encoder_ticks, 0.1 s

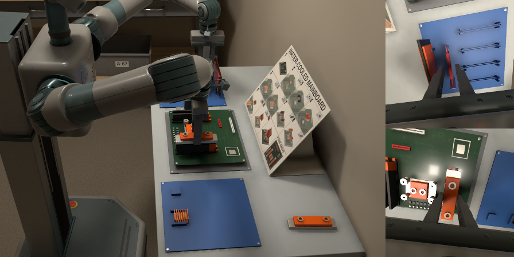R joints 124 23 -121 121 -69 62 77, 484 -86 936, 0 0 -100, 11 -99 0, 34. L joints 106 62 -98 116 99 -92 -31, 521 348 944, 0 0 -100, -100 -9 0, 30. Torso joints 618. Base. Camera 444 -1229 1863, 2 79 -61, 100 0 4
3459,2313,666,3423,1262,2751,2928,34,3249,2749,928,3373,3172,1006,1700,30,618,0,0,2048

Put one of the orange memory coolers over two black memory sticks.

3454,2313,662,3425,1253,2746,2932,24,3249,2749,928,3373,3172,1006,1700,30,618,0,0,2048
